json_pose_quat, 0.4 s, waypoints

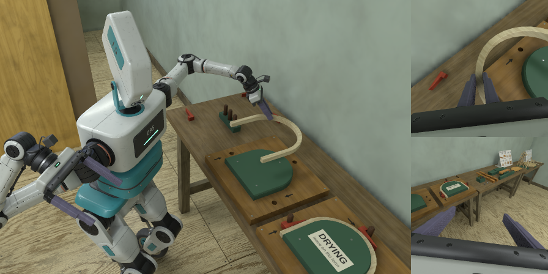R 242 -387 403, 86 11 -50, 8 -99 -8, 128. L 459 569 150, 54 17 -82, 29 -96 -1, 18. Base. Camera 744 -891 1157, -31 72 -62, 91 41 3
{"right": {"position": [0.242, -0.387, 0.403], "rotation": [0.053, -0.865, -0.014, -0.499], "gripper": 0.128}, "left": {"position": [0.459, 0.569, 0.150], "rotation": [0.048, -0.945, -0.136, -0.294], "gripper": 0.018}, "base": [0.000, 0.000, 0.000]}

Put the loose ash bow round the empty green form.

{"left": {"position": [0.538, 0.489, 0.102], "rotation": [0.045, -0.944, -0.138, -0.298], "gripper": 0.000}}
